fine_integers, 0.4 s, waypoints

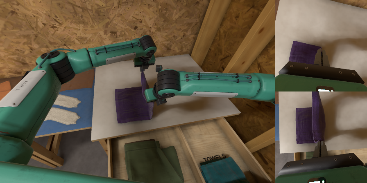R 514 -21 317, 39 16 -91, 39 -92 1, 3. L 744 55 318, 38 12 -92, 31 -95 1, 4. Base. Head 7 47. Camera 135 9 778, 67 8 -74, 12 -99 0
51431,-2075,31692,-29342,-5965,-6525,273,74418,5512,31764,-29832,-4702,-6241,406,0,0,0,1211,8218

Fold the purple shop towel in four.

50692,1357,30817,-29364,-5965,-6409,568,73802,8983,30901,-29901,-4707,-5957,0,0,-4,4,1209,8217
